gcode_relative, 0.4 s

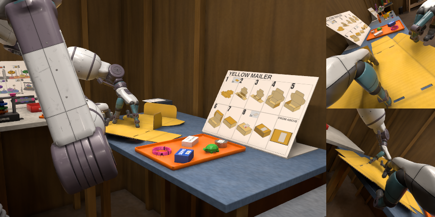R 499 -26 33, 47 9 -88, 86 17 47, 29, tips 24 24 133, 25 93 135, 8 55 93. L 705 27 18, -17 0 -99, 1 100 0, 83, tips 21 13 152, 22 -126 153, 9 -54 93. Base. Camera -427 -907 362, 83 53 -19, 54 -84 0

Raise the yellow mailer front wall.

T1 G91 G1 X21.3 Y-0.2 Z5.5 A1.7 B-7.2 C-0.2 S29.5
T2 G91 G1 X0.0 Y0.0 Z0.0 A0.0 B0.0 C0.0 S67.4
T2 M100 (thumb) -0.1 1.0 -0.4
